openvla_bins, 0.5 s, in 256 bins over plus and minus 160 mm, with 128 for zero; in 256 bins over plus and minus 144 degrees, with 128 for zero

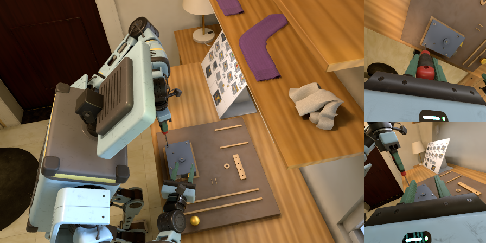R 8 166 1084, 20 -74 65, 98 11 -18, 46. L -76 15 1201, 7 62 78, 38 70 -60, 33. Base. Camera 1152, -7 -63 -78

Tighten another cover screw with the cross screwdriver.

128 128 128 128 128 128 107 128 130 131 128 127 127 47 128 128 128
